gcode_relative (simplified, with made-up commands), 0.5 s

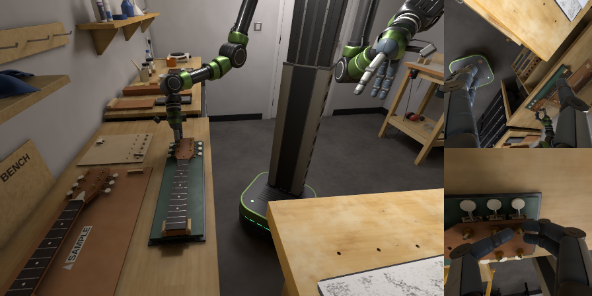R 591 -303 53, -10 -9 -99, -70 -70 13, 12, tips 0 -15 130, 12 14 131, -12 14 131. L 440 323 349, 27 -9 -96, 91 -31 29, 126, tips 0 75 145, 12 -74 147, -12 -74 147. Base. Camera 1137 335 557, -67 -49 -56, -58 81 -2

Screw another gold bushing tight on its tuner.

T1 G91 G1 X0.1 Y-2.1 Z-0.1 A0.1 B0.0 C3.5 S14.8
